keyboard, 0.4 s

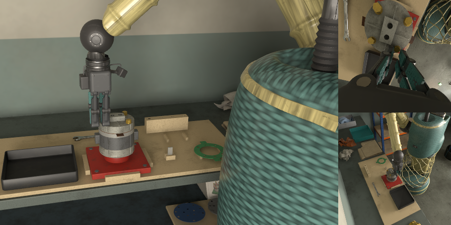R -179 463 1052, 0 100 0, 33 0 -94, 16. Base. Camera 642, 1 38 92, 100 -3 0

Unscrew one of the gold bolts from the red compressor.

> d11 r1 s13 q45 x9
